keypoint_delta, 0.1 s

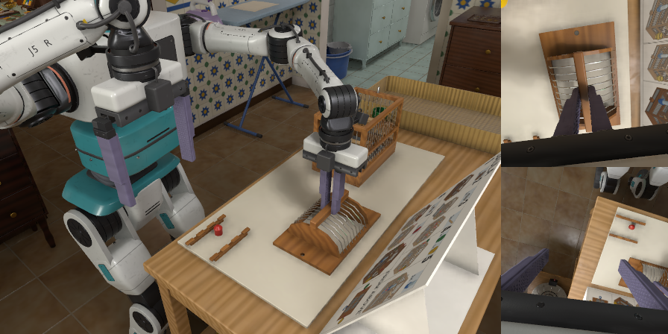R -163 350 522, 0 100 0, 54 0 84, 128. L 154 587 713, 0 100 0, 76 0 -65, 15. Base. Camera 670, -3 55 83, 100 5 0

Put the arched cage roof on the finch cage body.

L500491500488500510512500490 B500500500
